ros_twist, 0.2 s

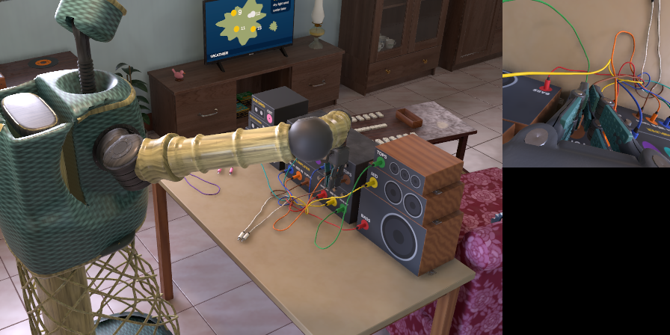R 750 -323 185, -1 0 -100, -1 100 0, 6. Base. Camera -526 -1670 1350, 49 70 -52, 83 -56 1

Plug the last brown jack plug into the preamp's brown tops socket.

twist: {linear: {x: 0.036, y: 0.004, z: 0.001}, angular: {x: 0.00, y: 0.00, z: 0.00}}
gripper: {position: 0.000}
cmd_vel: {linear: {x: 0.000, y: 0.000}, angular: {z: 0.00}}
